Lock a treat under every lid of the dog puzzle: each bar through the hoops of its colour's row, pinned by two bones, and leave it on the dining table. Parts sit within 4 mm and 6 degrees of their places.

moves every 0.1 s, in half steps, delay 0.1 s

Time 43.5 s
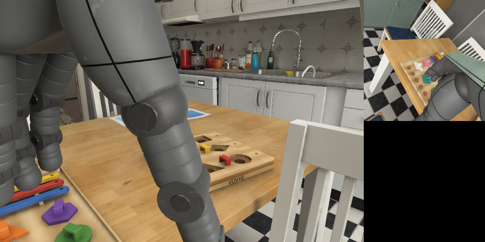C516 R484522281500600500407500536115t519487648i527625649m505626650r484626645e572503325

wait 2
Ri501500500m501500500r500488501
Ri502500500m502500500r500451492
Ri503500500m502500500r502430465
Rm502500500r503442438
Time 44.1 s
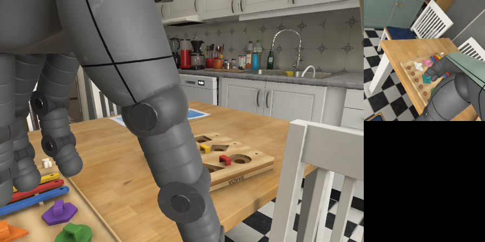C516 R484522281500600500407500536115t519487648i529625649m507626650r483574634e572503325

Rr503474446
hold
hold
R500500504i500499500
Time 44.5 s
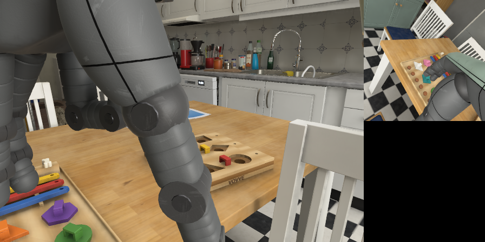C516 R484522281500600500407500536115t519487647i530625649m508626650r486548581e572503325

R493504525500494500500t500504501i500494501m500496500
R484508550499488498500t500507501i500491501m500493500
R473512576497484493500t500509501i500489500m500490500
R465514594496480486500t500510500i500490500m500490500
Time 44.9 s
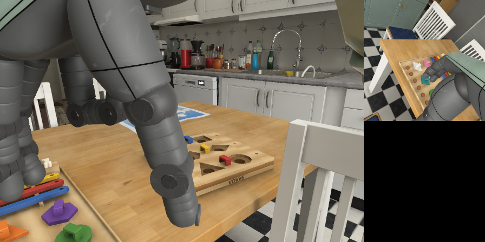C516 R481524291503600499404503528103t520494649i530615650m508618650r486548580e571506332

R464514601495478483500t500510500i500490500m500489500
R464514601495478483500t500511500i500490500m500489500
R466514601498478490500t500510500i500490500m500489500
R468516600501478497500t500511500i500490500m500490500
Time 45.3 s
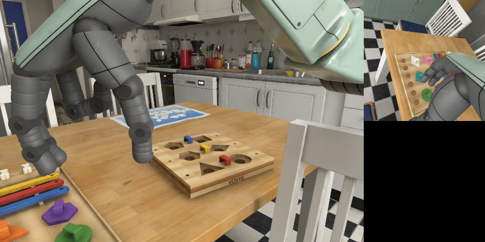C516 R474527311514599498402514513080t520506649i530603650m508606650r486548580e566507342

R470518599500478500500t500511500i500489500m500490500
R470518599500478500500t500510500i500489500m500489500
R472520600500478500500t500510500i500489500m500489500
R477520601500478500500t500509500i500489500m500489500
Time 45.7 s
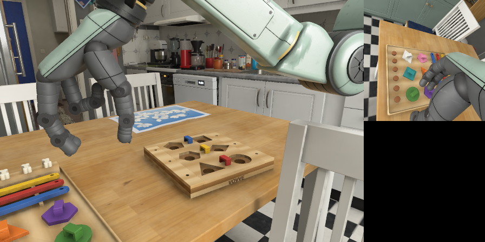C516 R467531333515599501401515496053t520519649i530589650m508592650r486548580e563508355

R482520603501478502500t500509500i500494500m500490500
R486520603501478502500t500510500i500495500m500495500
R495520604500478500500t500503500m500495500
R505522602500480500500t500504500
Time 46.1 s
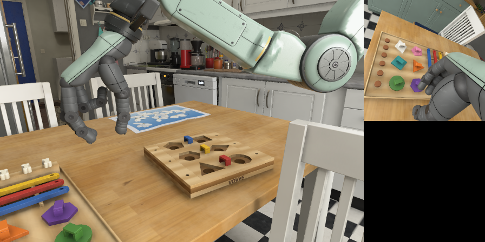C516 R463535356514599503404515478031t520530649i530580650m508582650r486548580e562509367

R518524601500482500500t500503499i500498499m500498499r500501499
R532524597500482500500t501510497i500495498m500496498r500501497
R545522592500484500500t499500500i501500500m501500500r501500500
R557522585500486500500t500504500i500499500m500498500r500500499
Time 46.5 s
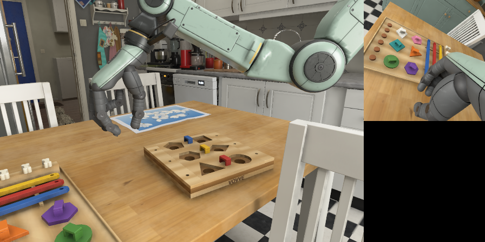C516 R468541379513599505408514464021t520537647i530576649m508577649r486549578e565511378

R566522576500488500500t500508498i499496499m500496499r500500497
R575522571502490499500t500498501i500502501m500501501r500500501
R581522564502492499500m500503501
R584522561500492500500i501504501
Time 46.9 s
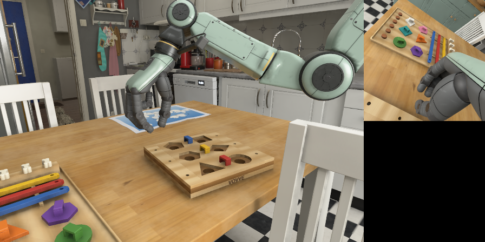C516 R486546398512599507411513456023t520536648i531578650m508578650r487548579e579518386

R588524557497494503500i500501500
R589528554494494507500
R585532549492494512500
R578536541493496514500
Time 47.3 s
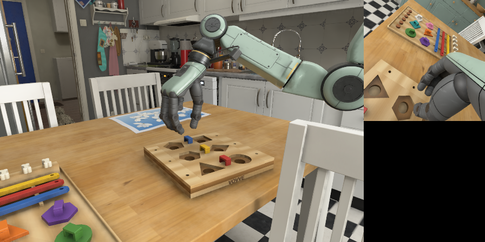C516 R505552410504600503413505451026t519533649i531579650m508579650r487548580e596525387

R557536528495498509500
R533530517497498503500
R512518508
hold
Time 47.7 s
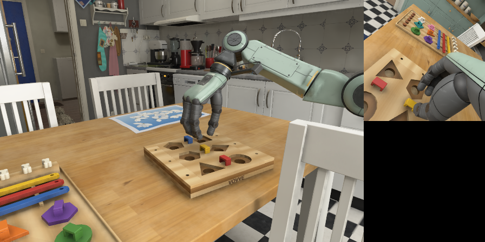C516 R514558414499600500414499449026t519533649i531579650m508579650r487548580e603527386

R500500500
hold
R500502500
R500516500
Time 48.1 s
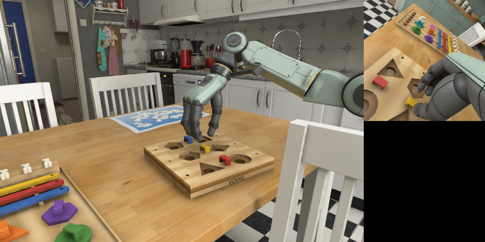C516 R514558414500600500414500449026t519533649i531579650m508579650r487548580e604527386

R502530499
R501534497
R502528499
R500522500
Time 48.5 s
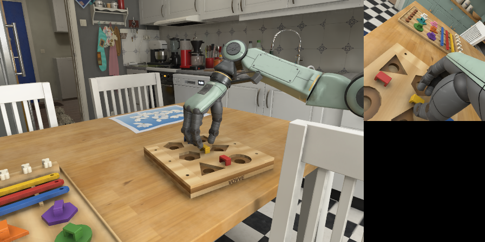C516 R514565414500600500414500449026t519533649i531579650m508579650r487548580e605527384

R500520500
R500512500
hold
hold
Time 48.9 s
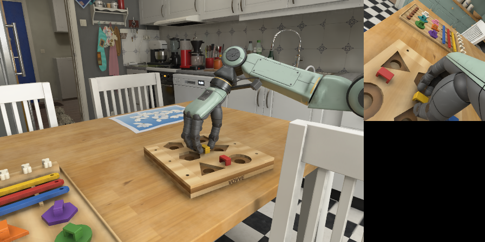C516 R514568414500600500414500449026t519533649i531579650m508579650r487548580e605527384

Rt500503500i500498500m500498500
Rt500506500i500495500m500495500
Rt500506500i500494500m500495500
Rt500506500i500494500m500495500
Rt500501500i500494500m500495500
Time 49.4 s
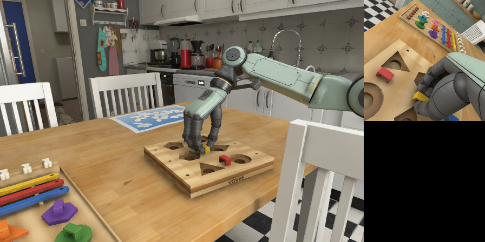C516 R514568414500600500414500449016t520538649i531573650m508574650r487548580e606527384

Ri500494500m500495500
Rt500503499i500498499m500499500
Rt501513497i499495498m500497498r500500498
Rt502522493i498491496m499493496r500500496
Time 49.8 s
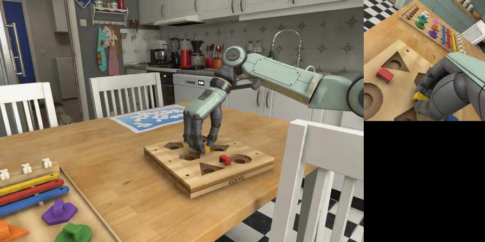C516 R514568414500600500414500449013t520538649i531570650m508571650r487548580e606527384

Rt503528489i498487495m499489494
R501500502t503527490m499489495r500500496
R510500513i498486495r500500497
R520500527i497486495r500500497
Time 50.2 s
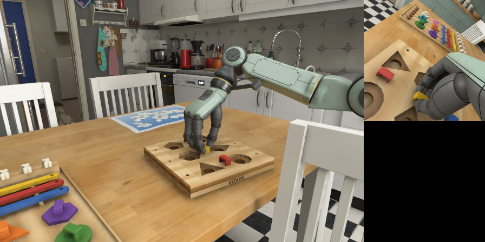C516 R514568414500600500414500449010t520543648i532572651m508572650r487548574e606527384

R531500543t502523491i496483494m499486494r500501497
R540500559t501521492i496481493m499484493r500501497
R545502566501502497500
R545502568t501521492i497482494m499485494r500501497
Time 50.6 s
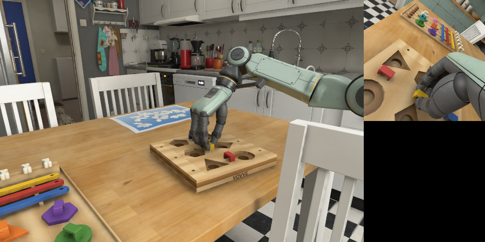C516 R520568422499600499414499449010t521546648i532575651m508575651r487549571e606527386

R545502568
R545502568
R545502568r500502498
R545502568
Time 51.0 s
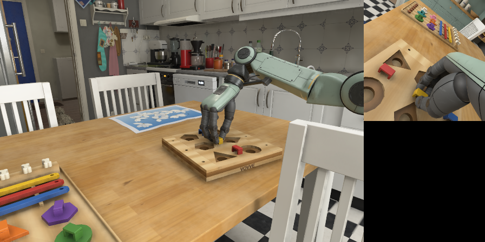C516 R528568434499600499414499449010t522547647i533577652m508576651r487550568e607527390

R545502566
R542502565
R544500564
R545500566
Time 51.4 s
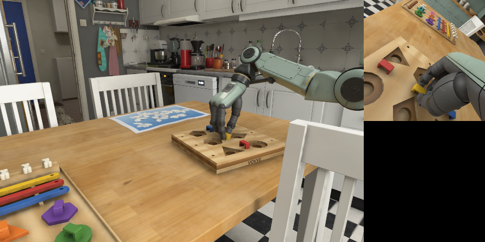C516 R536568446499600499414499449000t523555645i535584653m507562646r487552567e607526395

R545500568
R545500568
R545500568
R545500566
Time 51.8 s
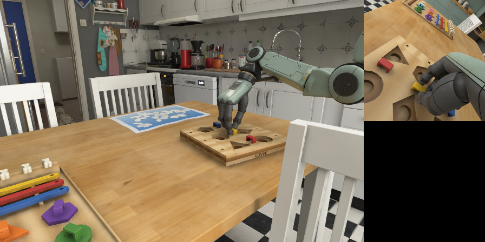C516 R545568458499600499414499450000t523557644i535586653m507562646r487552567e607524402

R545500566
R545500566t499509496
R540500561
R536500556
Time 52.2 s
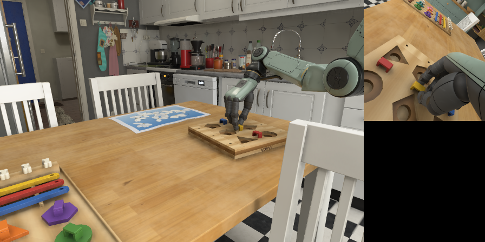C516 R553568470499600499414499450000t523558644i535587653m507562646r487552567e608520412

R530500546
R523500536
R516500524
hold
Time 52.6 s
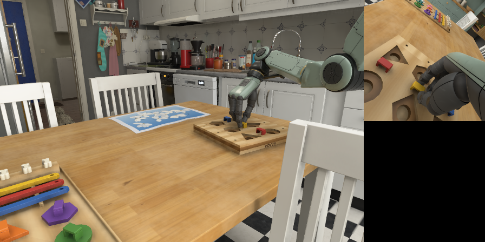C516 R557568476499600499414499450000t523557644i535586653m507562646r487552567e609518415

hold
hold
R501500502500500500500t500510495
Ri494473492
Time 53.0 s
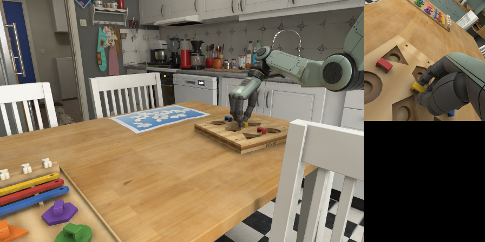C516 R558568477500600499413499450000t522556645i534584653m507561646r487552567e609518416

Rt500513494i495475493
R501500502
R500500500500500500500
hold
hold
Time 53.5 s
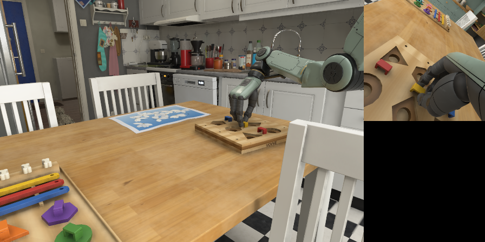C516 R558568476499600499413499450000t522554645i534582653m507561645r487552567e609518416

Rt501515493i495477493
Ri496478494
Rt501507497i498489498
Rt501500500i501500500m500501500
Rt500499500i500501500
hold
Rt499499500i499500499m500502500
Rt499498500i499501499
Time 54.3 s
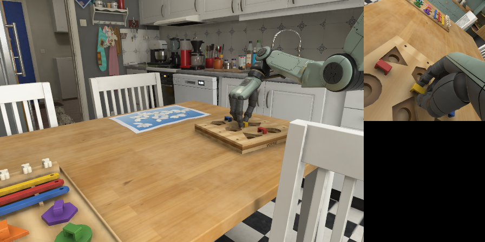C516 R558568476499600499413499450001t522552645i534584653m507561645r487552567e609518416

Rt499493501i499504499m500507501r500499501
Rt498484502i498502498m500513503r500498506
Rt498482502m501517503r500496508
Rt499483502i499502499m501516503r500497508
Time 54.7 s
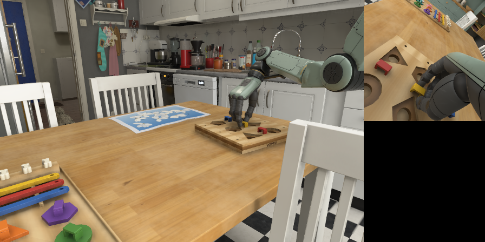C516 R558568476499600499413499450019t520541647i532586651m507572647r487550571e609518416

Rt500486502i499505500m501514502r500499506
Rt500487501i499507500m500513501r500500504
hold
Ri500502500r500500502
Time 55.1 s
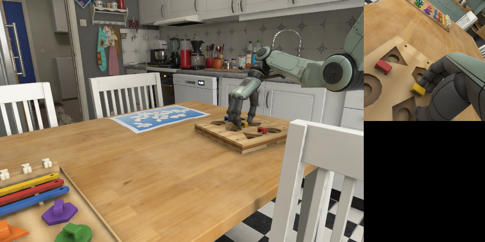C516 R558568476499600499413499450047t520524649i531591650m508589650r487548578e609518416

Rt500498500
hold
R502488504502500499500
R503470507
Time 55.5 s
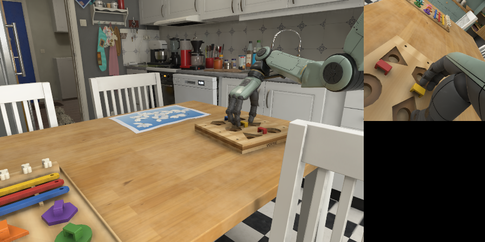C516 R558568476499600499413499450055t519519649i531593650m508593650r487548580e609518416

R500454506502498499500
R501444502
R500448500
R500460500
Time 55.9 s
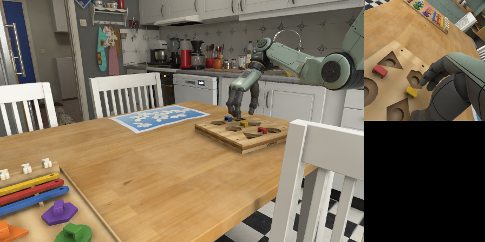C516 R558559478500600501414500449055t519519649i531593650m508593650r487548580e608517417

R499478498
R499492498
hold
hold
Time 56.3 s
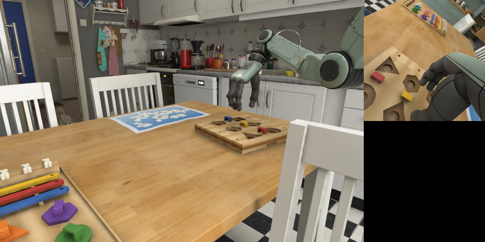C516 R558553477500600500414500449055t519519649i531593650m508593650r487548580e608517418

hold
Rt500498500i500502500m500498499
Rt500491501i498511501m499486494
Rt500480501i494521501m498466472
Rt500474499i492523499m499466456
Rt500478498i493519497m503479453
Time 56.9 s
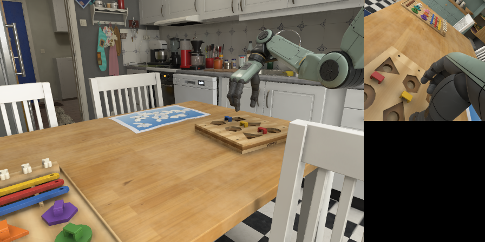C516 R558553477500600500414500449062t519509650i528606652m504574639r487548580e608517418

Rt500487498i495511497m502493474
Rm500496490
Rm500499494
Rt500503501i499500500
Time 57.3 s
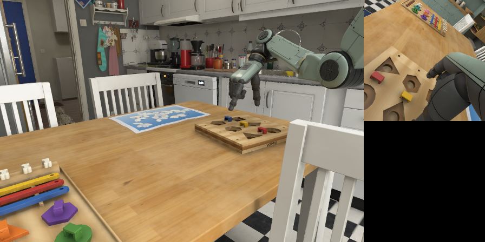C516 R558553477500600500414500449082t519488648i520625648m508552594r487548580e608517418

R489500489t500508501i499496501
R470502474t500511501i500493502
R449504456498498501500t500511500i500491501
R434504439497498503500t500510500i500490501
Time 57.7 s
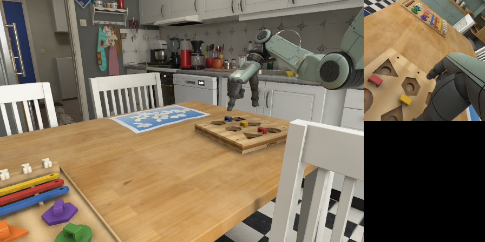C516 R555553475500600500414500449072t520495649i519621650m508552590r487548580e607518417

R424504432498498505500t500510500i500490500
R424504432499496503500t500510500i500490500
R424504432499496503500t500511500i500490500
R423504430498498505500t500511500i500490500
